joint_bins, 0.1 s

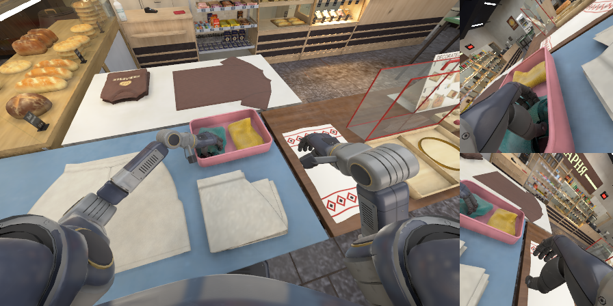R joints 73 39 -62 141 35 -101 24, 387 -243 198, 17 0 -99, 99 0 17, 45, tips 15 17 125, 21 77 125, 4 77 125, -12 77 121, -28 80 109. L joints 48 47 -80 85 71 -49 -34, 531 73 30, 13 -19 -97, -53 82 -23, 44, tips 15 -18 124, 21 -75 125, 4 -79 125, -13 -77 122, -28 -77 109. Torso joints 602. Base. Head 0 54. Camera 106 0 613, 58 0 -81, 0 -100 0

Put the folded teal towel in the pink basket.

128 128 128 128 128 128 128 120 128 128 128 128 128 128 128 128 128 128 128 128 128 128 128 131 126 127 130 126 129 129 18 128 125 127 128 130 128 128 130 128 128 128 128 128 129 128 128 128 128 128 128 128
